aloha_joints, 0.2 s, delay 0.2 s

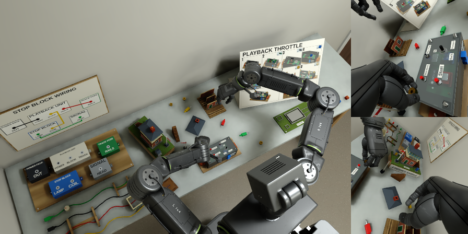R joints 106 69 -100 102 114 -62 -31, 500 -267 1040, -1 -1 -100, 50 86 -2, 8, tips 13 25 104, 13 54 105, 5 36 63, -8 34 56, -17 33 50. L joints 108 12 -119 115 58 -40 70, 416 -87 928, -1 2 -100, -62 79 2, 8, tips 14 -28 104, 20 -48 105, 5 -49 105, -8 -34 48, -18 -33 44. Torso joints 703. Base. Camera 67 393 2256, 37 -32 -87, -64 -77 2
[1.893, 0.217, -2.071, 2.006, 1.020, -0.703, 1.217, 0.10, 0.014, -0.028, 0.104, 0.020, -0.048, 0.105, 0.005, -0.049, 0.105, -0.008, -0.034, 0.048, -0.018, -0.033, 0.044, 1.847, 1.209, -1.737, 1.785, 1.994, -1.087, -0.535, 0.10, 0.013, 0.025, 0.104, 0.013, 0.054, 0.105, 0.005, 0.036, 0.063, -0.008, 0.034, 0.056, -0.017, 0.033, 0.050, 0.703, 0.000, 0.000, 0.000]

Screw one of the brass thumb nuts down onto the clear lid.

[1.772, 0.297, -1.982, 1.812, 1.820, -0.549, -0.217, 0.00, 0.012, -0.040, 0.100, 0.020, -0.044, 0.103, 0.005, -0.044, 0.103, -0.008, -0.034, 0.048, -0.018, -0.034, 0.044, 1.847, 1.207, -1.737, 1.783, 1.994, -1.087, -0.535, 0.10, 0.013, 0.025, 0.104, 0.012, 0.054, 0.105, 0.005, 0.036, 0.062, -0.008, 0.034, 0.055, -0.018, 0.032, 0.049, 0.703, 0.000, 0.000, 0.000]
